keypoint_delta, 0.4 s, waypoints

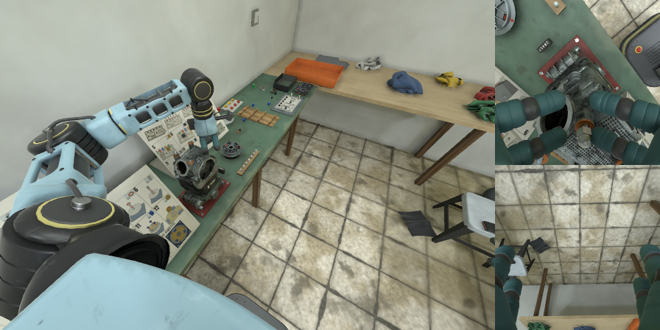R 481 329 57, 17 94 29, -85 -1 52, 112, tips 19 -66 131, 19 66 131, -19 66 131, -19 -66 131. L -131 440 466, 0 100 1, 30 1 -95, 18, tips 19 17 109, 19 -17 109, -19 -17 109, -19 19 110. Base. Head 31 49. Camera 1465, 0 75 66, 100 0 0

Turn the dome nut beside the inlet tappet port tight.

R497499501501500499501500499t500500500i500500500m500500500r500500500 L501501485500501505503501496t500500500i500500499m500500500r500497499 B500500500
